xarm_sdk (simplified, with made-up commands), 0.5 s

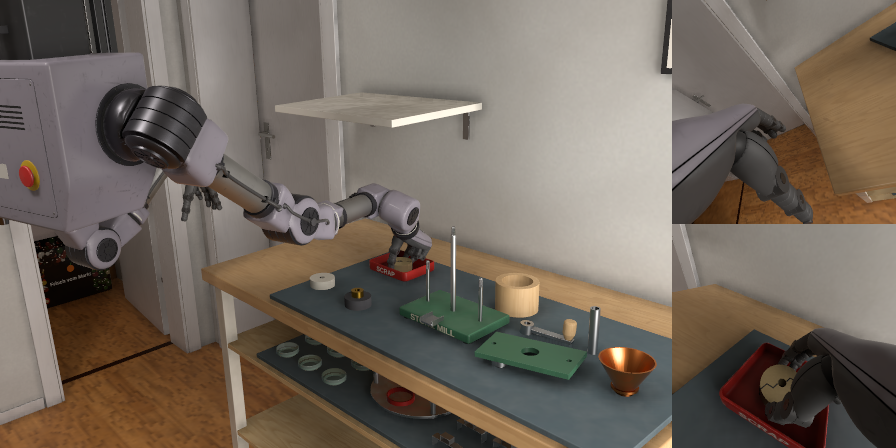R 731 -224 35, 6 38 -93, 99 -15 0, 50, tips 15 14 124, 23 80 125, 5 79 125, -12 43 55, -28 40 51. L 556 281 150, 0 0 -100, -100 0 0, 96, tips 15 12 123, 26 -105 124, 5 -106 125, -16 -106 122, -40 -102 103. Base. Camera -636 -1012 641, 77 55 -30, 57 -82 -5
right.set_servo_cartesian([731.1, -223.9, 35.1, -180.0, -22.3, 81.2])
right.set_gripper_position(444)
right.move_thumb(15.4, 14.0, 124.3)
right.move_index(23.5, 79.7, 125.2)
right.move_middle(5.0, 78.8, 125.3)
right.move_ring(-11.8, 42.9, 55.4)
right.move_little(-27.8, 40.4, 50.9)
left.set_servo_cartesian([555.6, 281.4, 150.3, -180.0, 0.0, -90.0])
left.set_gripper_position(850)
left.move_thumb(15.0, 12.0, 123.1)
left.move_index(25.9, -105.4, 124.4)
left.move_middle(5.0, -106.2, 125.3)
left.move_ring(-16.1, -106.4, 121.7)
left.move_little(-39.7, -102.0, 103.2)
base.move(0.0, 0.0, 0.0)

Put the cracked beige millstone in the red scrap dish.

right.set_servo_cartesian([731.1, -223.9, 35.1, -179.8, -22.3, 81.1])
right.set_gripper_position(494)
right.move_thumb(15.2, 10.1, 124.4)
right.move_index(23.6, 83.6, 125.2)
right.move_middle(5.0, 82.3, 125.4)
right.move_ring(-11.6, 42.1, 56.0)
right.move_little(-27.6, 40.5, 50.9)
left.set_servo_cartesian([555.5, 281.4, 150.2, -180.0, 0.0, -90.0])
base.move(-0.1, -0.1, 0.0)
